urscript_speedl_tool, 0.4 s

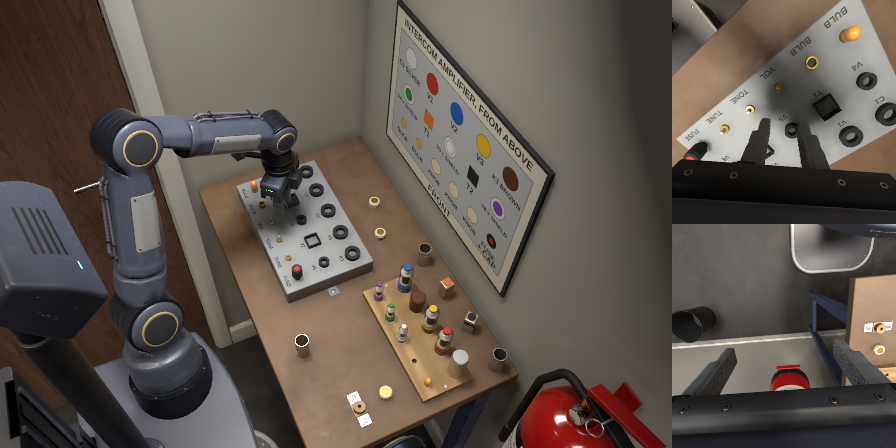R 87 1002 215, 0 100 0, -41 0 91, 110. L -121 1103 893, 0 100 0, 31 0 95, 30. Camera 1224, 0 80 60, 100 0 0

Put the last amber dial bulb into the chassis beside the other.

speedl(in_tool([0.000, -0.001, 0.000, 0.00, 0.00, 0.00]), a=5) # right
rq_move(0) # right
speedl(in_tool([-0.194, -0.131, 0.006, -0.01, 0.01, -0.33]), a=5) # left
rq_move(185) # left
